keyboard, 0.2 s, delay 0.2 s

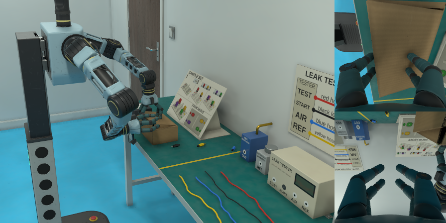R -53 659 1584, 91 -7 40, -40 0 91, 23, tips 19 -20 131, 19 20 131, -19 20 131, -19 -20 131. L -80 725 1792, 6 100 3, 91 -7 40, 66, tips 19 43 131, 19 -39 131, -19 -39 131, -19 44 131. Base. Camera 831, 0 36 93, 100 -1 0

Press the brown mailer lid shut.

L> a1 f3 k1 j1 x12 thumb 0 2 0 index 0 -3 0 middle 0 -3 0 ring 0 3 0
